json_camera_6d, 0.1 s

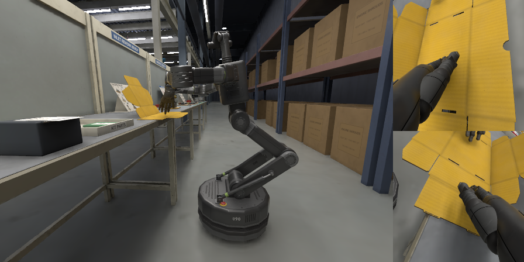R -213 -183 1583, 12 98 17, -22 19 -96, 29, tips 55 104 74, 27 143 97, 5 153 102, -17 145 97, -41 124 84. L -167 -119 1161, 8 100 2, 43 -2 -90, 24, tips 55 -104 75, 26 -141 100, 6 -144 112, -18 -144 98, -40 -123 85. Base. Camera 938, -2 -98 -18
{"right": {"position": [-0.213, -0.183, 1.583], "rotation": [0.968, -0.073, -0.238, -0.221, 0.194, -0.956], "gripper": 0.029, "thumb": [0.055, 0.104, 0.074], "index": [0.027, 0.143, 0.097], "middle": [0.005, 0.153, 0.102], "ring": [-0.017, 0.145, 0.097], "little": [-0.041, 0.124, 0.084]}, "left": {"position": [-0.167, -0.119, 1.161], "rotation": [0.897, -0.082, 0.434, 0.434, -0.016, -0.901], "gripper": 0.024, "thumb": [0.055, -0.104, 0.075], "index": [0.026, -0.141, 0.100], "middle": [0.006, -0.144, 0.112], "ring": [-0.018, -0.144, 0.098], "little": [-0.040, -0.123, 0.085]}, "base": [0.000, 0.000, 0.000]}

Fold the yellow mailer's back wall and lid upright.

{"right": {"position": [-0.220, -0.168, 1.564], "rotation": [0.963, -0.117, -0.241, -0.222, 0.159, -0.962], "gripper": 0.030, "thumb": [0.056, 0.104, 0.074], "index": [0.027, 0.143, 0.097], "middle": [0.005, 0.153, 0.102], "ring": [-0.018, 0.144, 0.098], "little": [-0.041, 0.124, 0.084]}, "left": {"position": [-0.148, -0.133, 1.175], "rotation": [0.899, -0.067, 0.434, 0.421, -0.146, -0.895], "gripper": 0.028, "thumb": [0.055, -0.104, 0.075], "index": [0.027, -0.144, 0.095], "middle": [0.005, -0.153, 0.103], "ring": [-0.018, -0.145, 0.097], "little": [-0.040, -0.123, 0.086]}, "base": [0.000, 0.000, 0.000]}
